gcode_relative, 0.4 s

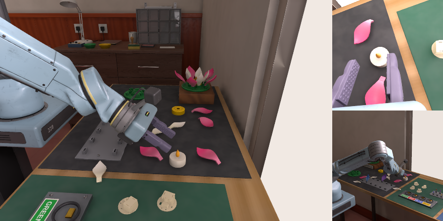R 580 -249 60, 81 -10 -57, -13 -99 -1, 44. Camera 609 -618 324, -6 90 -44, 100 7 0

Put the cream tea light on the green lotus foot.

G91 G1 X-0.4 Y-0.9 Z0.1 A0.0 B0.0 C-0.6 S44.0
